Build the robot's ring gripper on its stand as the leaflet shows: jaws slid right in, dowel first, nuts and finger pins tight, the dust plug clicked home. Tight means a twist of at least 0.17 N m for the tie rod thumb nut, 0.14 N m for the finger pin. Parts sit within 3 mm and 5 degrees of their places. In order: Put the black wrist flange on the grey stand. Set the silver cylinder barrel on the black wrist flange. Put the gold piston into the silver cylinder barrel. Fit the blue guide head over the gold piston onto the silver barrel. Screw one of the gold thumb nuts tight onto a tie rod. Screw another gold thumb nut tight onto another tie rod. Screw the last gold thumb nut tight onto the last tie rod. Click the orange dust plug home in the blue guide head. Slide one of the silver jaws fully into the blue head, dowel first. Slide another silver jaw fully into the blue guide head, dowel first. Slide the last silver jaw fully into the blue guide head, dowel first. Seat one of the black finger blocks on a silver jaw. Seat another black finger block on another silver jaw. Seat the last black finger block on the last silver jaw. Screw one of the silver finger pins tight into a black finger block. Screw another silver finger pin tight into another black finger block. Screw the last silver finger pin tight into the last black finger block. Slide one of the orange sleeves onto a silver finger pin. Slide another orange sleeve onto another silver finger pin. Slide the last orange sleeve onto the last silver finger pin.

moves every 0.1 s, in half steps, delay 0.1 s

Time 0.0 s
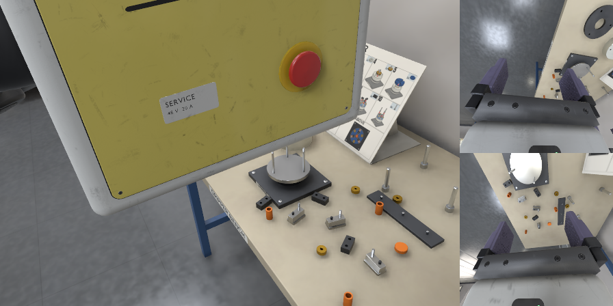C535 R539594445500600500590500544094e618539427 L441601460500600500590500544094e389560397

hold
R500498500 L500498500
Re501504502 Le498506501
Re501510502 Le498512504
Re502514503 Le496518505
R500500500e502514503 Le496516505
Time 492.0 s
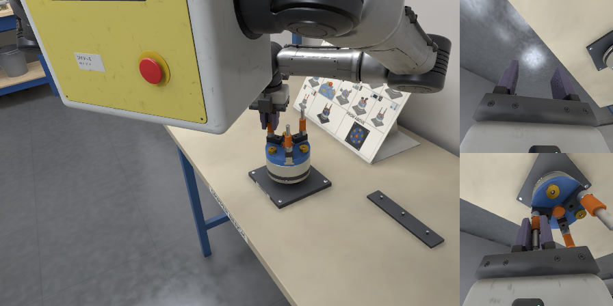C535 R516633461500600500595500468016e586580419 L453622492500600500588500453059e372564490

R500500500
hold
hold
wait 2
R502482499
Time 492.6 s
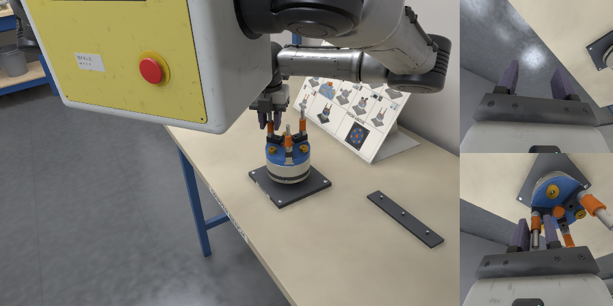C535 R516633461500600500595500468027e586581419 L453622492500600500588500453059e372564490

R504460498
R509430495
R520416490499500498540
R548430475499500498540
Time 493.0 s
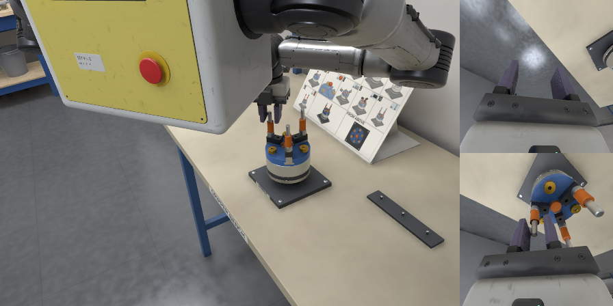C535 R517625460500600500595500468027e588578419 L453622492500600500588500453059e372564490

R577460461498500501540
R595488449498500501540e575466419
R601502446500500500540e573466406
R599508447500500500534e566466401
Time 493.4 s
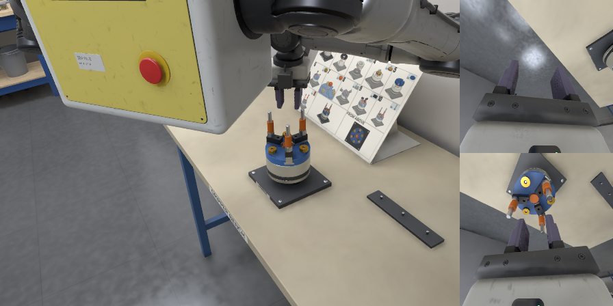C535 R531615453500600500595500468036e600570410 L453622492500600500588500453059e372564490

R599512447
R601512446
R601510446
R601510446
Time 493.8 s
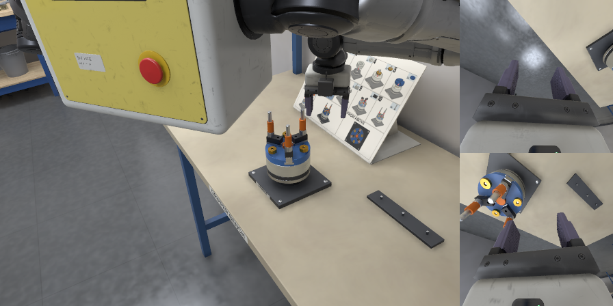C535 R551617442500600500595500468070e612563388 L453622492500600500588500453059e372564490

R599510447
R600510449
R600510449
R599510447
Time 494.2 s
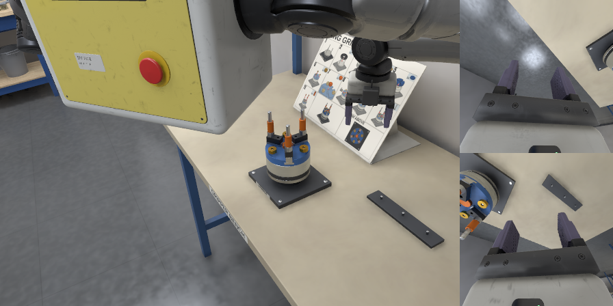C535 R572619431500600500595500468070e618555366 L453622492500600500588500453059e372564490

R595508449
R585508454
R569506464
R552504474
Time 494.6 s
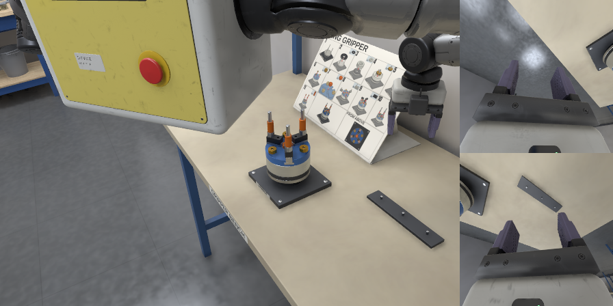C535 R592621421500600500595500468070e619546349 L453622492500600500588500453059e372564490

R536504482
R518502491
hold
R500500500
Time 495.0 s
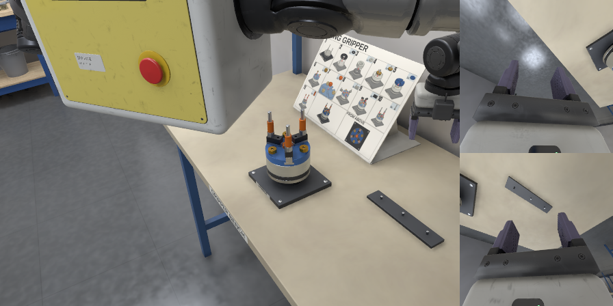C535 R600622417500600500595500468070e618543344 L453622492500600500588500453059e372564490

hold
hold
hold
hold
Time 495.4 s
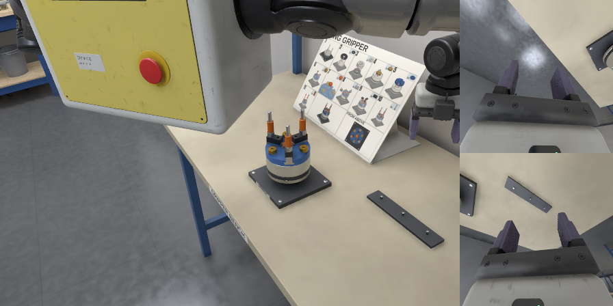C535 R600622417500600500595500468070e618543344 L453622492500600500588500453059e372564490

hold
hold
hold
hold
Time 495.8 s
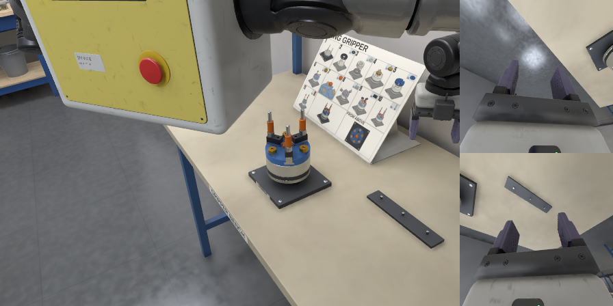C535 R600622417500600500595500468070e618543344 L453622492500600500588500453059e372564490

done
